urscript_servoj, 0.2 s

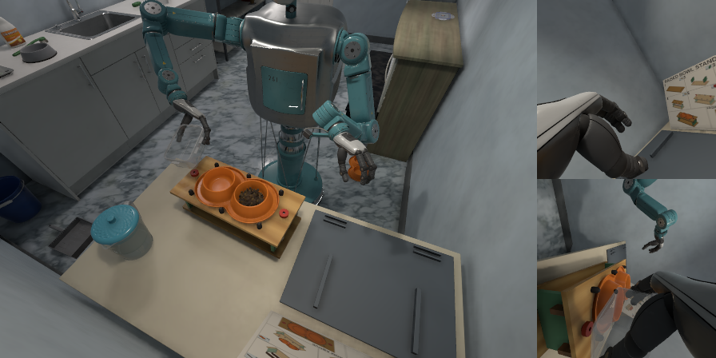R joints 130 57 -140 113 -9 11 46, 535 -183 229, 69 19 -70, -16 98 11, 94, tips 15 -10 123, 21 101 125, 4 96 126. L joints 24 25 -17 130 -39 -98 64, 512 369 240, 53 36 -77, -37 -72 -59, 52, tips 15 -13 124, 21 -80 125, 4 -80 125. Torso joints 278. Base. Camera 1029 344 787, -59 -28 -76, -41 91 -3
servoj([2.2647, 0.9975, -2.4485, 1.9749, -0.1541, 0.1846, 0.8014]) # right
rq_move(6) # right
set_thumb([0.015, -0.010, 0.123]) # right
set_index([0.021, 0.101, 0.125]) # right
set_middle([0.004, 0.096, 0.126]) # right
servoj([0.4182, 0.4322, -0.2956, 2.2604, -0.6759, -1.7050, 1.1171]) # left
rq_move(117) # left
set_thumb([0.015, -0.013, 0.124]) # left
set_index([0.021, -0.080, 0.125]) # left
set_middle([0.004, -0.080, 0.125]) # left
set_torso([0.278])
set_base([0.000, 0.000, 0.0000])

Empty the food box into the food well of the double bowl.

servoj([2.1141, 1.1187, -2.3912, 2.0116, -0.2326, 0.0332, 0.6851]) # right
rq_move(45) # right
set_thumb([0.014, 0.004, 0.126]) # right
set_index([0.020, 0.093, 0.127]) # right
set_middle([0.004, 0.084, 0.125]) # right
servoj([0.4189, 0.4317, -0.2965, 2.2600, -0.6774, -1.7059, 1.1169]) # left
set_thumb([0.015, -0.014, 0.124]) # left
set_index([0.022, -0.080, 0.125]) # left
